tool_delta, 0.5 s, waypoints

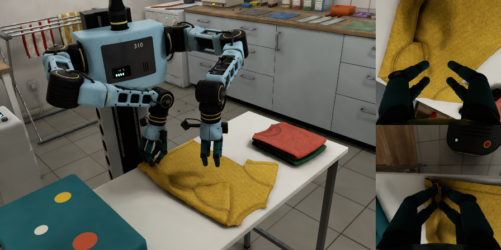R -169 659 1004, -23 95 -20, 73 31 61, 0, tips 18 -6 131, 19 9 132, -19 8 132, -19 -8 133. L 38 601 910, 0 100 0, 19 0 98, 33, tips 19 25 131, 19 -25 131, -19 -25 131, -19 25 131. Base. Camera 688, -3 47 88, 100 6 0

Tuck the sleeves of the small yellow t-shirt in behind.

R494505499500498493500t500533475i500454459m500454457r500547456 L500500500500500500499t500500500i500500500m500499500r500500500 B499512470
